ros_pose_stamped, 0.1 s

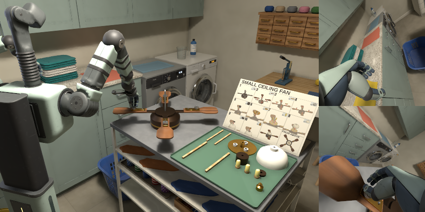R 491 -248 118, 1 0 -100, 99 12 1, 11, tips 19 32 101, 18 54 104, 3 58 106, -11 51 102. L 426 333 282, 0 0 -100, -99 -17 0, 48, tips 13 -9 104, 17 -70 106, 4 -70 105, -10 -71 103. Base. Camera -704 -767 712, 87 26 -42, 28 -96 -1
right_pose: {position: {x: 0.4911, y: -0.2477, z: 0.1175}, orientation: {x: 0.662, y: 0.750, z: 0.006, w: 0.003}}
right_gripper: {position: 0.0114}
right_thumb: {thumb_x: 0.0189, thumb_y: 0.0320, thumb_z: 0.1012}
right_index: {index_x: 0.0181, index_y: 0.0543, index_z: 0.1041}
right_middle: {middle_x: 0.0027, middle_y: 0.0576, middle_z: 0.1058}
right_ring: {ring_x: -0.0110, ring_y: 0.0513, ring_z: 0.1022}
left_pose: {position: {x: 0.4261, y: 0.3326, z: 0.2815}, orientation: {x: -0.764, y: 0.645, z: -0.002, w: 0.000}}
left_gripper: {position: 0.0480}
left_thumb: {thumb_x: 0.0127, thumb_y: -0.0091, thumb_z: 0.1043}
left_index: {index_x: 0.0173, index_y: -0.0699, index_z: 0.1056}
left_middle: {middle_x: 0.0035, middle_y: -0.0695, middle_z: 0.1052}
left_ring: {ring_x: -0.0105, ring_y: -0.0706, ring_z: 0.1026}
base: {forward: 0.0000, left: 0.0000, turn_left: 0.000}

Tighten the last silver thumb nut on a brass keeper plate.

right_pose: {position: {x: 0.4883, y: -0.2534, z: 0.1155}, orientation: {x: 0.662, y: 0.750, z: 0.001, w: 0.003}}
right_gripper: {position: 0.0417}
right_thumb: {thumb_x: 0.0049, thumb_y: 0.0060, thumb_z: 0.1032}
right_index: {index_x: 0.0181, index_y: 0.0611, index_z: 0.1050}
right_middle: {middle_x: 0.0027, middle_y: 0.0626, middle_z: 0.1048}
right_ring: {ring_x: -0.0110, ring_y: 0.0623, ring_z: 0.1022}
left_pose: {position: {x: 0.4261, y: 0.3317, z: 0.2819}, orientation: {x: -0.764, y: 0.645, z: -0.002, w: 0.001}}
left_gripper: {position: 0.0482}
left_thumb: {thumb_x: 0.0126, thumb_y: -0.0088, thumb_z: 0.1041}
left_index: {index_x: 0.0179, index_y: -0.0703, index_z: 0.1048}
left_middle: {middle_x: 0.0033, middle_y: -0.0700, middle_z: 0.1057}
left_ring: {ring_x: -0.0104, ring_y: -0.0707, ring_z: 0.1026}
base: {forward: 0.0000, left: -0.0001, turn_left: 0.000}
